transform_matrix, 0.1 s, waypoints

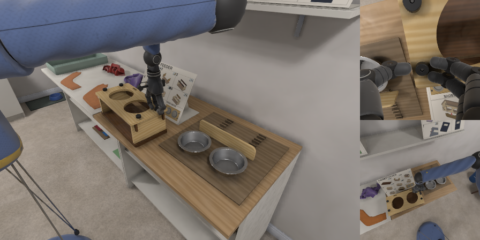R 705 -198 155, 1 0 -100, 44 90 0, 31, tips 0 -27 158, 15 27 160, -15 26 160. Base. Camera 55 -794 685, 68 48 -56, 57 -82 0
matrix: -0.896 0.443 0.011 0.705 0.443 0.896 -0.002 -0.198 -0.011 0.003 -1.000 0.155; gripper: 0.031; thumb: 0.000 -0.027 0.158; index: 0.015 0.027 0.160; middle: -0.015 0.026 0.160
base: 0.000 0.000 0.000

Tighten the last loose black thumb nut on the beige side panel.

matrix: -0.899 0.438 0.010 0.705 0.438 0.899 -0.002 -0.197 -0.010 0.003 -1.000 0.155; gripper: 0.030; index: 0.015 0.026 0.160
base: 0.000 0.000 0.001
